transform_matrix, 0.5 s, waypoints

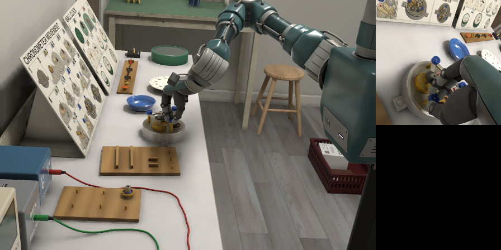R 445 -279 72, 4 -6 -100, 53 -84 7, 8, tips 17 33 124, 24 56 125, 6 56 124, -9 41 58, -21 40 53. Camera 600 920 623, -15 -89 -43, -99 13 8
matrix: 0.844 0.535 0.040 0.445 0.536 -0.842 -0.062 -0.279 0.001 0.073 -0.997 0.072; gripper: 0.008; thumb: 0.017 0.033 0.124; index: 0.024 0.056 0.125; middle: 0.006 0.056 0.124; ring: -0.009 0.041 0.058; little: -0.021 0.040 0.053

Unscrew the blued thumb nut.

matrix: -0.010 0.997 0.073 0.442 1.000 0.010 0.003 -0.280 0.002 0.073 -0.997 0.071; gripper: 0.000; thumb: 0.015 0.049 0.119; index: 0.021 0.044 0.122; middle: 0.006 0.048 0.121; ring: -0.010 0.043 0.055; little: -0.021 0.041 0.051
